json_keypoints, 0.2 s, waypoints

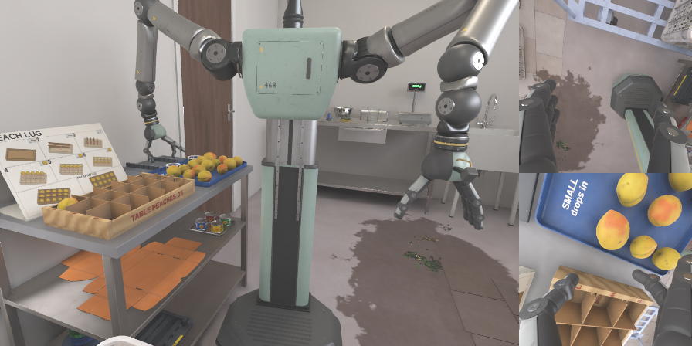R -100 -567 121, -8 21 -98, -33 92 22, 74, tips 0 -47 145, 23 98 133, 0 45 146, -23 103 129. L 431 365 163, 0 0 -100, 0 -100 0, 126, tips 0 76 145, 23 -74 147, 0 -74 147, -23 -74 147. Base. Camera 1098 89 421, -95 -17 -27, -18 98 2
{"right": {"points": [-90.4, -591.4, 238.5, -84.1, -610.0, 111.1, -115.6, -523.5, 131.8], "thumb": [0.0, -47.0, 145.1], "index": [23.0, 98.2, 133.0], "middle": [0.0, 45.1, 146.5], "ring": [-23.0, 102.9, 128.8]}, "left": {"points": [431.4, 364.9, 282.6, 431.2, 291.7, 162.7, 431.2, 437.8, 162.6], "thumb": [0.0, 75.7, 144.9], "index": [23.0, -74.1, 146.5], "middle": [0.0, -74.1, 146.5], "ring": [-23.0, -74.1, 146.5]}, "base": [0.0, 0.0, 0.000]}

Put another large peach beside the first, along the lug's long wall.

{"right": {"points": [-133.8, -582.8, 235.7, -128.3, -600.1, 107.9, -159.9, -513.0, 130.2], "thumb": [0.0, -47.8, 145.0], "index": [23.0, 102.8, 128.5], "middle": [0.0, 45.5, 146.5], "ring": [-23.0, 103.4, 129.1]}, "left": {"points": [431.5, 364.5, 282.7, 431.1, 291.4, 162.8, 431.1, 437.5, 162.7]}, "base": [0.1, 0.1, 0.000]}
